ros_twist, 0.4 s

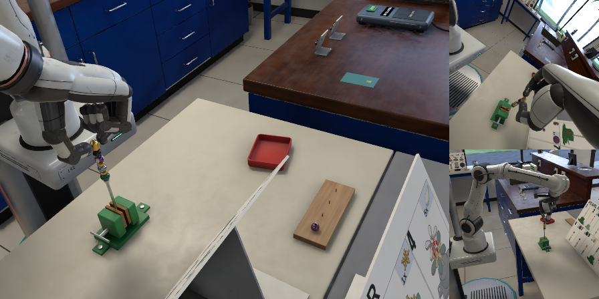R 503 -155 191, -1 0 -100, 0 100 0, 6, tips 24 46 155, 25 84 156, 9 64 89, -14 61 79, -31 60 72. Camera 992 -451 579, -49 62 -61, 82 57 -8

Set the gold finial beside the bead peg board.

twist: {linear: {x: 0.000, y: 0.001, z: 0.001}, angular: {x: 0.00, y: 0.00, z: -0.11}}
gripper: {position: 0.006}
thumb: {thumb_x: 0.000, thumb_y: 0.006, thumb_z: -0.001}
index: {index_x: 0.000, index_y: 0.000, index_z: 0.000}
middle: {middle_x: 0.000, middle_y: -0.006, middle_z: 0.037}
ring: {ring_x: 0.001, ring_y: -0.008, ring_z: 0.026}
little: {little_x: -0.001, little_y: -0.007, little_z: 0.020}
